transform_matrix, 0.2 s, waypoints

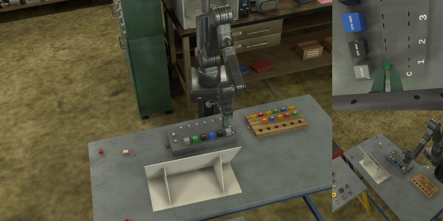R 534 52 84, 0 0 -100, -97 -24 0, 8. Base. Camera 1976 -102 1406, -76 -8 -64, -2 100 -9
matrix: 0.241 -0.971 0.005 0.534 -0.971 -0.241 0.001 0.052 0.001 -0.005 -1.000 0.084; gripper: 0.008
base: 0.000 0.000 0.000

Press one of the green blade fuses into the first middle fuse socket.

matrix: 0.246 -0.969 0.001 0.535 -0.969 -0.246 0.003 0.052 -0.003 -0.002 -1.000 0.080; gripper: 0.000
